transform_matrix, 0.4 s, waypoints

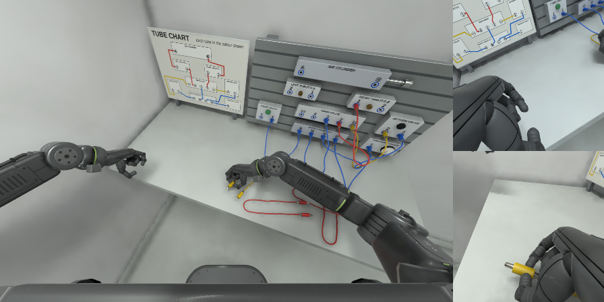R 430 -18 25, -37 39 -84, 73 69 0, 2, tips 14 28 90, 15 48 92, 6 38 53, -8 35 47, -18 35 43. L 436 291 121, -15 -34 -93, -92 40 0, 14, tips 14 -21 90, 14 -59 91, 5 -37 62, -8 -34 56, -18 -33 51. Base. Head 0 52. Camera 128 1 613, 62 0 -78, 0 -100 0
right matrix: -0.579 0.728 -0.366 0.430 0.615 0.685 0.390 -0.018 0.535 0.001 -0.845 0.025; gripper: 0.002; thumb: 0.014 0.028 0.090; index: 0.015 0.048 0.092; middle: 0.006 0.038 0.053; ring: -0.008 0.035 0.047; little: -0.018 0.035 0.043
left matrix: -0.372 -0.916 -0.151 0.436 -0.849 0.402 -0.343 0.291 0.375 0.001 -0.927 0.121; gripper: 0.014; thumb: 0.014 -0.021 0.090; index: 0.014 -0.059 0.091; middle: 0.005 -0.037 0.062; ring: -0.008 -0.034 0.056; little: -0.018 -0.033 0.051
base: 0.000 0.000 0.000
head: -0.001 0.900

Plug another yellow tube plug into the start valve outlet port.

right matrix: -0.243 0.882 -0.404 0.440 0.752 0.435 0.496 -0.019 0.613 -0.184 -0.769 0.065; gripper: 0.000; thumb: 0.016 0.039 0.084; index: 0.018 0.037 0.085; ring: -0.009 0.036 0.047; little: -0.018 0.034 0.043
left matrix: -0.374 -0.914 -0.155 0.436 -0.847 0.405 -0.344 0.291 0.377 0.002 -0.926 0.121; gripper: 0.015; thumb: 0.014 -0.020 0.090; index: 0.014 -0.058 0.091
head: -0.002 0.897
